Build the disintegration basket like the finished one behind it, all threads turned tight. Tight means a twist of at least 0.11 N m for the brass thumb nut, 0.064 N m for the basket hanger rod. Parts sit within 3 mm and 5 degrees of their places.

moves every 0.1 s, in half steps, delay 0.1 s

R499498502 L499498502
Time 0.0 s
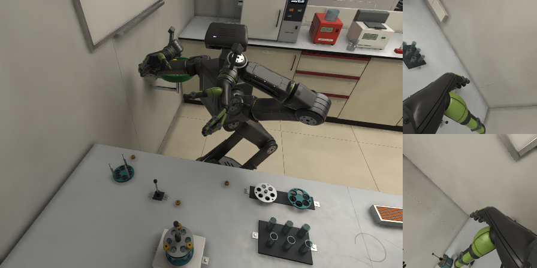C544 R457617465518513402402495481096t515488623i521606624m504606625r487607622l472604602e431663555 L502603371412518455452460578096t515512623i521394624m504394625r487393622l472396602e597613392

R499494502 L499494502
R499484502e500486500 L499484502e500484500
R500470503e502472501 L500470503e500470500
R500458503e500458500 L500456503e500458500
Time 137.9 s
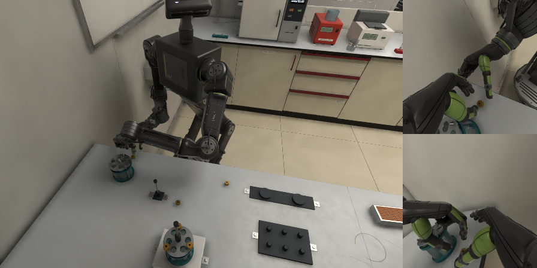C544 R420697429481537409402484514096t515488623i521606624m504606625r487607622l472604602e441700542 L425697421500600500567500426028t515474624i524431625m506431625r490460566l479461559e511666396

L500502503
hold
Lt500502500
hold
L502504501r500500499
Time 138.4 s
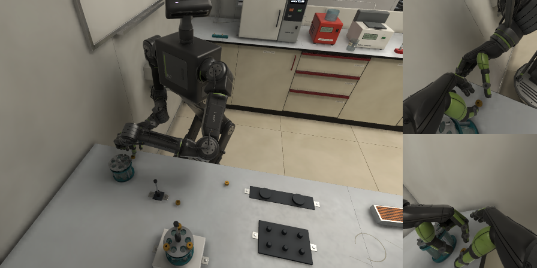C544 R420697429481537409402484514096t515488623i521606624m504606625r487607622l472604602e441700542 L425698421500600500567500426030t515476625i524430626m506431626r490460567l478461560e511667396

L500508500
L500510500
L502510501
L502510501
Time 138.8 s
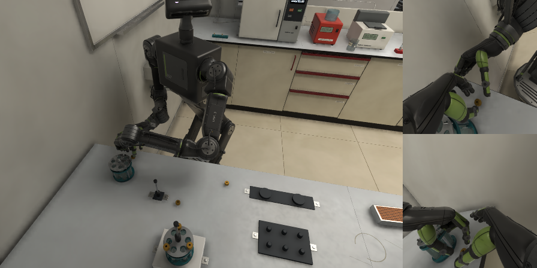C544 R420697429481537409402484514096t515488623i521606624m504606625r487607622l472604602e441700542 L425701421500600500567500426030t515476624i524430626m506431626r490460566l478461560e511667397

L500508500
L499508502
L500510503
L502510501
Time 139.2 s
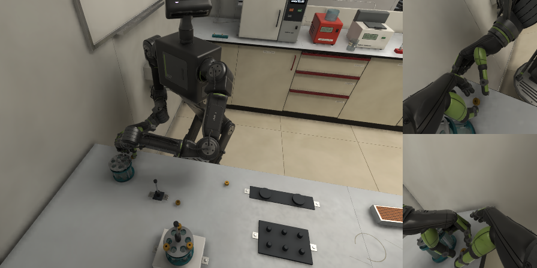C544 R420697429481537409402484514096t515488623i521606624m504606625r487607622l472604602e441700542 L425703421500600500567500426030t515476624i524430626m506431626r490460566l478461560e512668397

L502508501
L502508501
L500510503
L500510503
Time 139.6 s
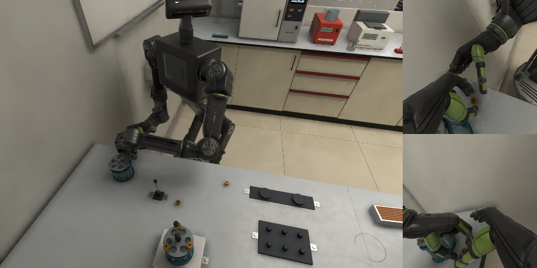C544 R420697429481537409402484514096t515488623i521606624m504606625r487607622l472604602e441700542 L426706421500600500567500426030t515476624i524430626m506431626r490460566l478461560e512669398

L500508503
L500504500
hold
L500498503
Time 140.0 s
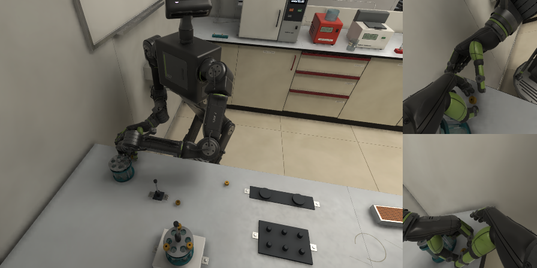C544 R420697429481537409402484514096t515488623i521606624m504606625r487607622l472604602e441700542 L425707421500600500567500426030t515476624i524430626m506431626r490460566l478461560e512670398

hold
Lt500496500i500505500m500504500
Lt500489500i500507500m500511500
Li500507500m500506500
Lt500495500i500507500m500506500
Li500503499m500502499
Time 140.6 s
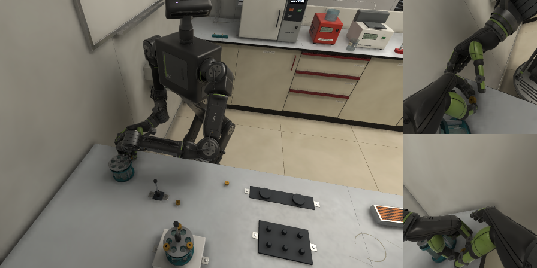C544 R420697429481537409402484514096t515488623i521606624m504606625r487607622l472604602e441700542 L425707421500600500567500426014t515467625i524437626m506438626r490460566l478461560e512670398

Lt500495498i499504498m500505498r500500499l501500499
Lt501488496i499505498m500506498r500500497l501500497
Lt502485495i499506498m500506498
Lr500500497l501500497
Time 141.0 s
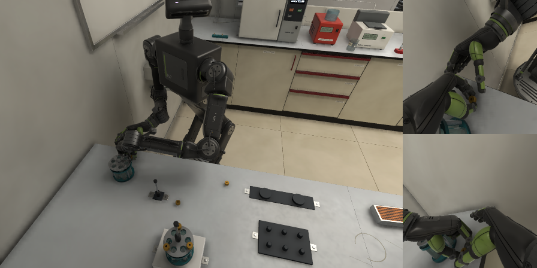C544 R420697429481537409402484514096t515488623i521606624m504606625r487607622l472604602e441700542 L425707421500600500567500426011t515466624i524440625m507440625r490460564l479461558e512670398

L502482501i499507498m499507497r500500497l501500497
L502460501t501488496
L499438502r500500497l500500498e494474482
L500424503r500500497l500500498
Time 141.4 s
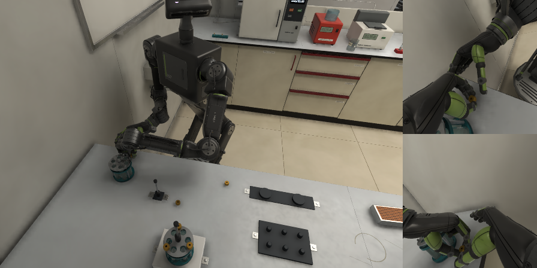C544 R420697429481537409402484514096t515488623i521606624m504606625r487607622l472604602e441700542 L425702421500600500567500426010t516465624i524440625m506441625r490460561l479461555e511667396

L502404501500496500500
L501390498500490500500t500488496r500499498l500499498
L501408493500472500500
L501442487500452500500
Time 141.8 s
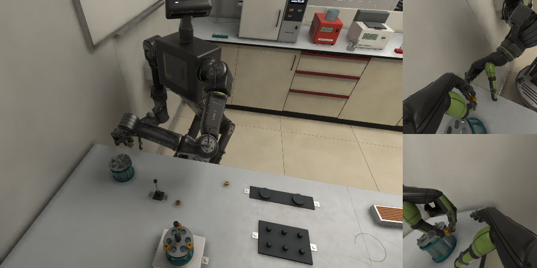C544 R420697429481537409402484514096t515488623i521606624m504606625r487607622l472604602e441700542 L425681420500600500572500430010t515465624i524440625m506441625r490460558l479460553e510659391

L502472483501440498500r499499499l500499499
L503490481501436498500
L503498484500436500500
L503498484500436500500r500499499l500499499
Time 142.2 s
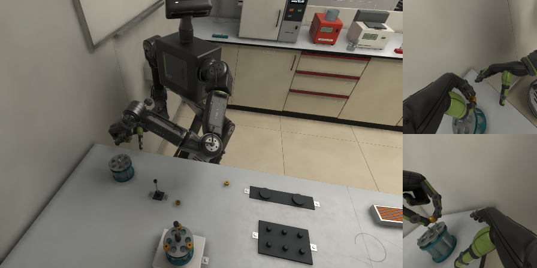C544 R420697429481537409402484514096t515488623i521606624m504606625r487607622l472604602e441701542 L426676416500600501595500468010t515465624i524440625m506441625r490459557l478459552e514658390

L502498483500436500500
L500500484500436500500
L502500486500438500500
L502498486500436500500
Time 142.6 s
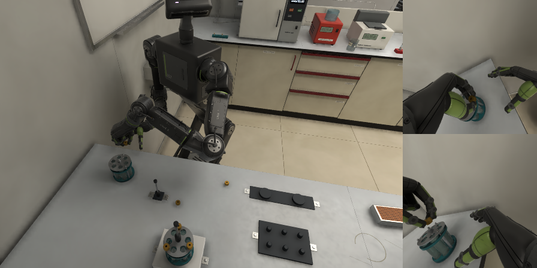C544 R420697429481537409402484514096t515488623i521606624m504606625r487607622l472604602e441701542 L426676412500600501599500516010t515465624i524440625m506441625r490458556l478458551e514660391

L500498484498436499500
L500498484498438499500
L503496484500438500500
L503498484501436498500
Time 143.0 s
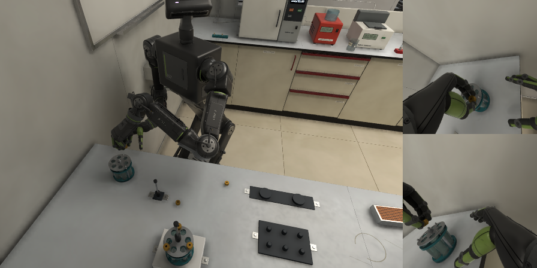C544 R420697429481537409402484514096t515488623i521606624m504606625r487607622l472604602e441701542 L426676408500600500580500560010t515465624i524440625m506441625r490458556l478458551e507662394

L502498483500436497500
L500498484498438499500e460472497
L501498487500438500500e471410464
L502496486500438500500e471372454
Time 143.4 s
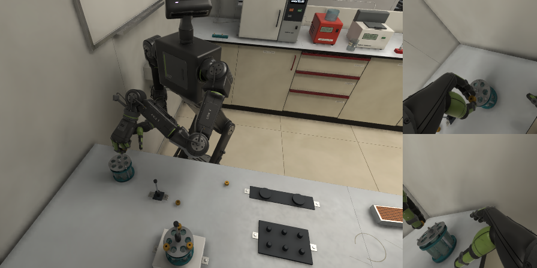C544 R420697429481537409402484514096t515488623i521606624m504606625r487607622l472604602e441700542 L427676404500600501543499590010t515465624i524440625m506441625r490458556l478458551e499654392

R498494493508500499500e496502483 L504496480500436500500e468374470
R497490482518502497500 L503498481500436500500e466394487
R497488473525502495500 L502496483500436500500e462410501
R495488472530502496500 L503496481500434500500e464424508
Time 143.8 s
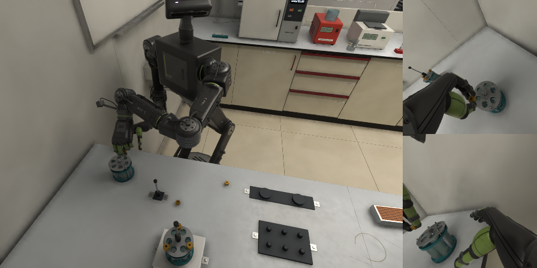C544 R419696426480546413402484514096t515488623i521606624m504606625r487607622l472604602e442701535 L427676399500600500496500600010t515465624i524440625m506441625r490458556l478458551e491630388

R494486473530500496500 L502496483500436500500e464442514
R494486473527498494500e491494437 L502496486500436500500e466456518
R494486476525494490500e470490440 L502496486500438500500e469464518
R493488478525492490500e458488442 L502498483500438500500e471470518
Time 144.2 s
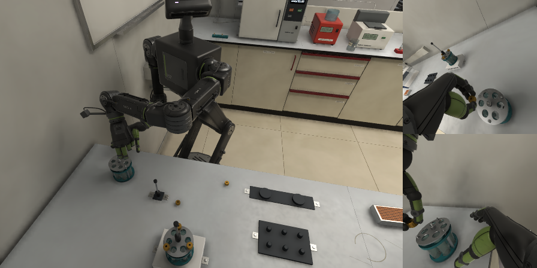C544 R418694420483564425401486510096t515488623i521606624m504606625r487607622l472604602e440700522 L428676395500600500449500586010t515465624i524440625m506441625r490458556l478458551e484619392

R492488482522488487500e453486451 L502498483502440501500e474476517
R492490485519484484500e461486463 L502498486502444501500e477482517
R492492491514482483500e471490475 L502506491500454500500e480490514
R494492492510480482500e465490483 L502514494500466500500e483496514
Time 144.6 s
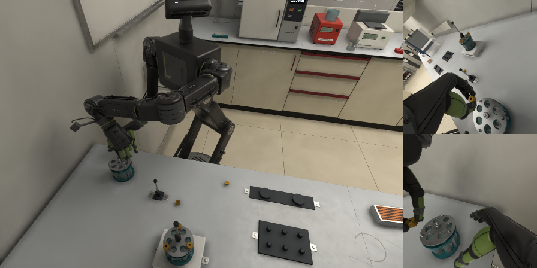C544 R416693416498576435400496498096t515488623i521606624m504606625r487607622l472604602e432697514 L428676391500600500417500556010t515465624i524440625m506441625r490458556l478458551e479615396

R492496493507478482500e448488492 L503522497500480500500e486498509
R491498495502478483500e441484504 L501526498e489496509
R491500498497478485500e440486517 L502518501e492498506
R493502499493478483500e439486524
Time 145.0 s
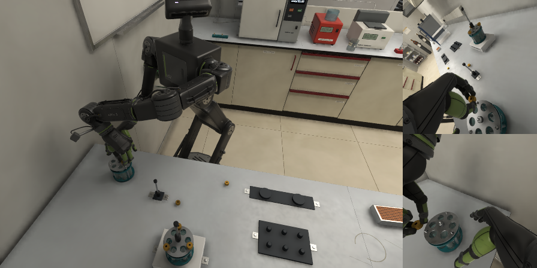C544 R415693415518577439402509482096t515488623i521606624m504606625r487607622l472604602e420694514 L428682390500600500411500545010t515465624i524440625m506441625r490458556l478458551e477614397

R494506498489478485500e441486534
R494506498485478490500 L502498501
R495508496481480491500
R495512496478482494500
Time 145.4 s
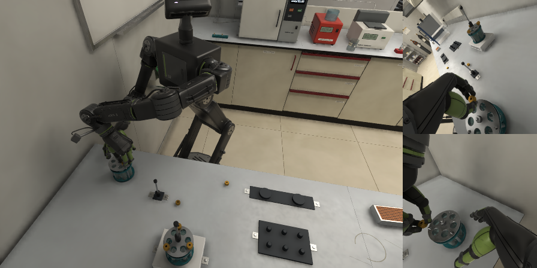C544 R414694414536569437408516465096t515488623i521606624m504606625r487607622l472604602e411693523 L428682390500600500411500545010t515465624i524440625m506441625r490458556l478458551e477614397

R497514495476484497500
R498514493473488500500e493500539
R497512492473492503500e498502533
R498514490473492506500e509504526
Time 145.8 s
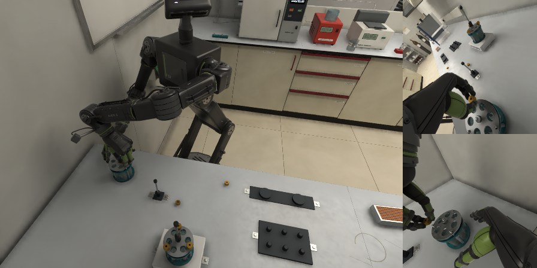C544 R414697412544556430413509452096t515488623i521606624m504606625r487607622l472604602e410693531 L428682390500600500411500545010t515465624i524440625m506441625r490458556l478458551e477614397

R498514487472494508500e517508520
R498514487472496510500
R504512480474498509500
R509510471475498507500
